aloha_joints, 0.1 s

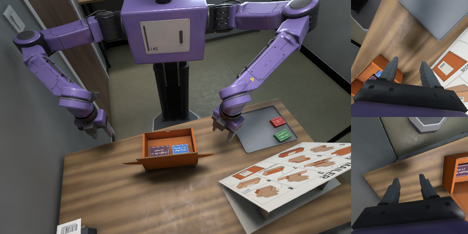R joints 102 63 76 110 -55 -102 73, 477 -273 976, 0 0 -100, -9 100 0, 50. L joints 119 44 53 105 -49 -83 27, 497 199 967, 1 0 -100, 75 66 0, 57. Torso joints 771. Base. Camera 839 37 1579, -57 -2 -82, 3 100 -5
[2.084, 0.768, 0.918, 1.835, -0.863, -1.441, 0.463, 0.61, 1.779, 1.108, 1.324, 1.926, -0.952, -1.784, 1.271, 0.53, 0.771, 0.000, 0.000, 0.000]

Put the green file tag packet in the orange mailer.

[2.145, 0.922, 0.831, 1.866, -0.889, -1.465, 0.647, 0.61, 1.779, 1.108, 1.324, 1.927, -0.952, -1.784, 1.271, 0.53, 0.771, 0.000, 0.000, 0.000]
